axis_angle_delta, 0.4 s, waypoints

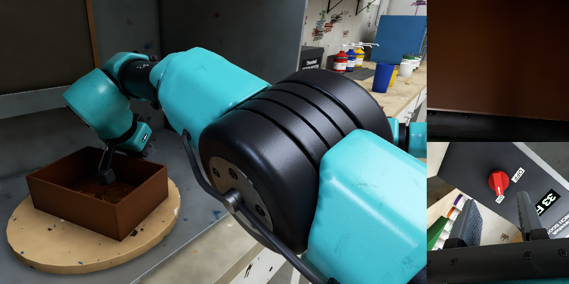R 575 -271 102, 95 25 -20, -4 71 71, 46. L 880 66 61, 21 -56 -80, 93 35 0, 18. Camera 369 362 346, 64 -65 -40, -71 -71 2

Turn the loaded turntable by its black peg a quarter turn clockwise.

right position: 0.1 0.0 0.0; rotation: -0.89 0.32 -0.32 0.2
left position: -4.1 -0.7 0.2; rotation: 0.00 0.03 -1.00 17.3; gripper: 1.2
